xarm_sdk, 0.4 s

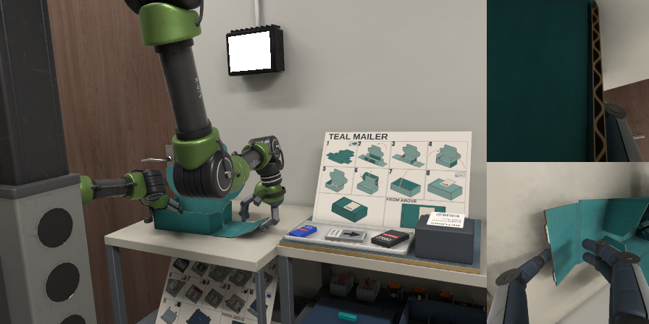R 542 -117 36, 9 53 -84, -12 84 52, 44, tips 0 -31 145, 12 30 146, -12 30 146. L 552 209 29, 77 2 -63, -4 100 -1, 5, tips 0 13 144, 12 -9 145, -12 -9 145. Base. Camera -515 -710 418, 85 50 -16, 50 -87 -6
right.set_servo_cartesian([542.0, -116.6, 35.6, 148.2, 7.9, -176.7])
right.set_gripper_position(296)
right.move_thumb(0.0, -31.2, 145.4)
right.move_index(11.5, 29.6, 146.4)
right.move_middle(-11.5, 30.0, 146.3)
left.set_servo_cartesian([552.1, 209.3, 29.1, -179.5, 50.8, -177.5])
left.set_gripper_position(33)
left.move_thumb(0.0, 13.0, 144.3)
left.move_index(11.5, -9.2, 145.2)
left.move_middle(-11.5, -9.0, 145.1)
base.move(0.0, 0.0, 0.0)

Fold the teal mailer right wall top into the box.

right.set_servo_cartesian([539.3, -80.1, 81.2, 136.7, 7.6, -176.7])
right.move_thumb(0.0, -30.9, 145.4)
right.move_index(11.5, 29.7, 146.3)
right.move_middle(-11.5, 29.2, 146.3)
left.set_servo_cartesian([552.2, 209.9, 24.7, -179.8, 52.6, -177.4])
left.set_gripper_position(0)
left.move_thumb(0.0, 5.5, 141.3)
left.move_index(11.5, -3.7, 143.1)
left.move_middle(-11.5, -3.6, 143.1)
base.move(0.1, 0.0, 0.0)
